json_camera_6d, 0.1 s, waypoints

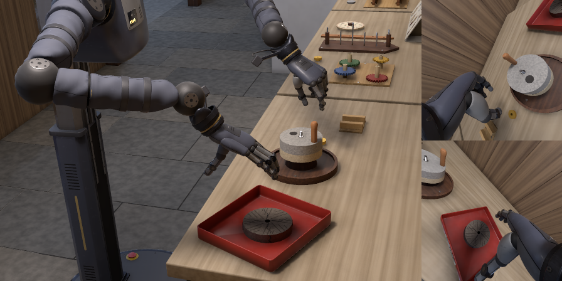R 69 77 1443, 6 90 43, 99 -1 -12, 96, tips 15 -29 113, 21 122 114, 4 123 115, -13 123 111, -29 119 91. L 287 -102 1777, 28 81 52, -64 -25 73, 29, tips 15 -16 124, 15 -77 125, 6 -44 74, -10 -40 66, -22 -39 60. Camera 859, -6 -90 -44
{"right": {"position": [0.069, 0.077, 1.443], "rotation": [0.101, -0.439, 0.893, 0.993, -0.014, -0.119], "gripper": 0.096, "thumb": [0.015, -0.029, 0.113], "index": [0.021, 0.122, 0.114], "middle": [0.004, 0.123, 0.115], "ring": [-0.013, 0.123, 0.111], "little": [-0.029, 0.119, 0.091]}, "left": {"position": [0.287, -0.102, 1.777], "rotation": [-0.720, 0.533, -0.444, -0.635, -0.249, 0.731], "gripper": 0.029, "thumb": [0.015, -0.016, 0.124], "index": [0.015, -0.077, 0.125], "middle": [0.006, -0.044, 0.074], "ring": [-0.010, -0.040, 0.066], "little": [-0.022, -0.039, 0.060]}}

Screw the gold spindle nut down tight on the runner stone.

{"right": {"position": [0.069, 0.077, 1.444], "rotation": [0.111, -0.443, 0.890, 0.992, -0.005, -0.126], "gripper": 0.096, "thumb": [0.014, -0.029, 0.113], "index": [0.021, 0.122, 0.114], "middle": [0.004, 0.123, 0.115], "ring": [-0.012, 0.123, 0.111], "little": [-0.029, 0.118, 0.091]}, "left": {"position": [0.299, -0.103, 1.799], "rotation": [-0.854, 0.483, -0.192, -0.392, -0.355, 0.849], "gripper": 0.023, "thumb": [0.015, -0.017, 0.125], "index": [0.015, -0.077, 0.125], "middle": [0.006, -0.044, 0.074], "ring": [-0.010, -0.040, 0.065], "little": [-0.021, -0.039, 0.059]}}
